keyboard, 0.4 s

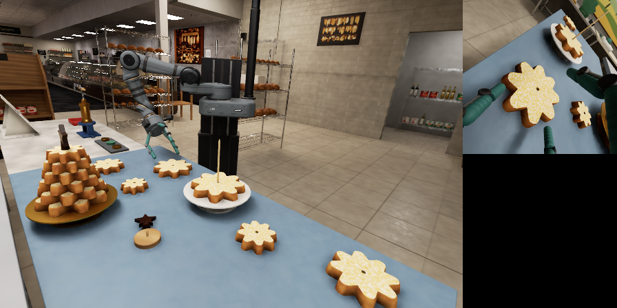R -274 371 1045, 55 54 -64, 35 -84 -41, 122. Camera 1249, 2 33 94, 100 -6 0

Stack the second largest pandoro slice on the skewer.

> a2 f23 s8 x5
